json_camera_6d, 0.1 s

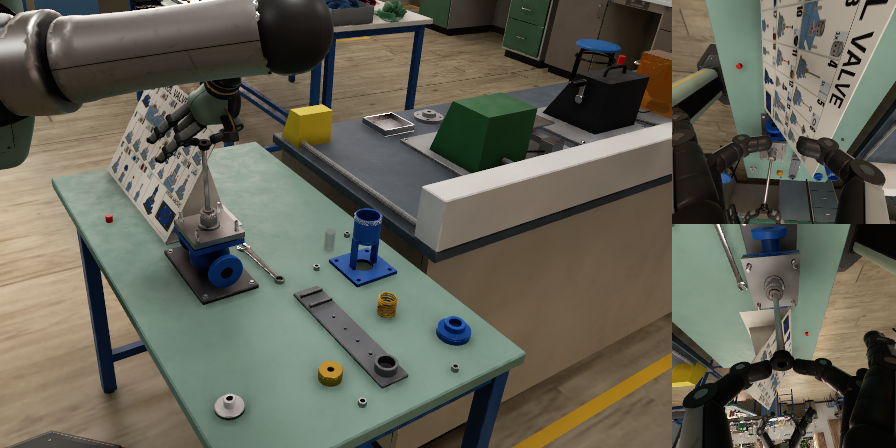R -251 -153 1187, -36 55 75, -82 20 -54, 21, tips 0 -22 129, 23 91 138, 0 17 131, -23 91 139. L -392 -305 1414, 7 95 31, 83 -23 52, 24, tips 0 22 129, 23 -102 130, 0 -20 131, -23 -102 130. Base. Camera 778, 7 -86 -50
{"right": {"position": [-0.251, -0.153, 1.187], "rotation": [0.446, 0.811, -0.378, -0.818, 0.198, -0.540], "gripper": 0.021, "thumb": [0.000, -0.022, 0.129], "index": [0.023, 0.091, 0.138], "middle": [0.000, 0.017, 0.131], "ring": [-0.023, 0.091, 0.139]}, "left": {"position": [-0.392, -0.305, 1.414], "rotation": [-0.560, -0.218, 0.799, 0.825, -0.228, 0.516], "gripper": 0.024, "thumb": [0.000, 0.022, 0.129], "index": [0.023, -0.102, 0.130], "middle": [0.000, -0.020, 0.131], "ring": [-0.023, -0.102, 0.130]}, "base": [0.000, 0.000, 0.000]}

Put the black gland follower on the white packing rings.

{"right": {"position": [-0.251, -0.149, 1.190], "rotation": [0.446, 0.811, -0.378, -0.818, 0.198, -0.540], "gripper": 0.006, "thumb": [0.000, -0.019, 0.128], "index": [0.023, 0.091, 0.138], "middle": [0.000, 0.013, 0.129], "ring": [-0.023, 0.091, 0.139]}, "left": {"position": [-0.392, -0.305, 1.414], "rotation": [-0.560, -0.219, 0.799, 0.825, -0.229, 0.516], "gripper": 0.024, "thumb": [0.000, 0.022, 0.129], "index": [0.023, -0.104, 0.129], "middle": [0.000, -0.020, 0.130], "ring": [-0.023, -0.104, 0.129]}, "base": [0.000, 0.000, 0.000]}
